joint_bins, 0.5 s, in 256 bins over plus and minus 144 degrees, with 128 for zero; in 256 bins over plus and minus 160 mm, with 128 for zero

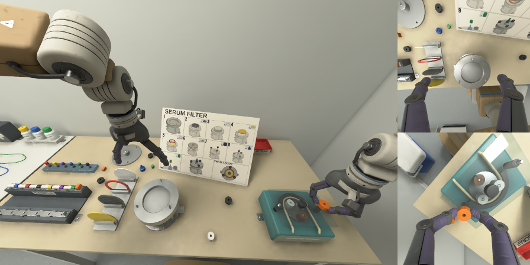R joints 131 60 -131 127 -74 11 108, 304 -377 123, 0 0 -100, 72 69 0, 20, tips 0 -18 145, 0 19 146. L joints 132 23 -113 109 -72 33 -96, 362 190 230, 0 0 -100, 0 -100 0, 126, tips 0 75 146, 0 -74 147. Torso joints 474. Base. Camera 109 3 555, 78 4 -63, 4 -100 0

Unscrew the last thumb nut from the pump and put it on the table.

130 127 125 128 129 128 75 11 128 128 128 128 128 128 128 128 128 128 128 128 128 255 128 128 128 128 128 128 127 128 128 128
